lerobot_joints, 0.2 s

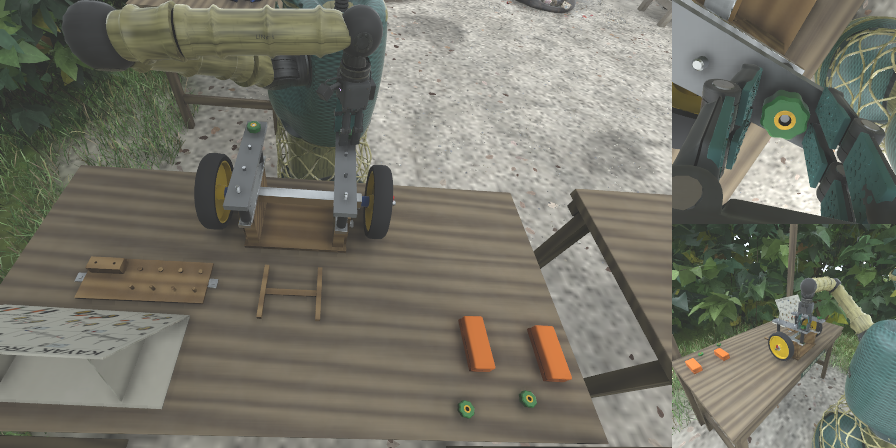R joints 134 51 79 128 -55 -92 -8, 488 -148 259, 0 -1 -100, -99 13 0, 44. Torso joints 442. Base. Camera 1063 -436 768, -51 26 -82, 35 93 8
{"j1.pos": 133.8, "j2.pos": 50.6, "j3.pos": 78.8, "j4.pos": 127.6, "j5.pos": -54.7, "j6.pos": -92.3, "j7.pos": -7.7, "grip.pos": 39, "t1.pos": 442.2, "forward.pos": 0.0, "left.pos": 0.0, "turn_left.pos": 0.0}

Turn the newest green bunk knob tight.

{"j1.pos": 129.9, "j2.pos": 50.8, "j3.pos": 82.9, "j4.pos": 127.5, "j5.pos": -55.5, "j6.pos": -94.5, "j7.pos": -32.2, "grip.pos": 39, "t1.pos": 442.4, "forward.pos": 0.0, "left.pos": 0.0, "turn_left.pos": 0.0}
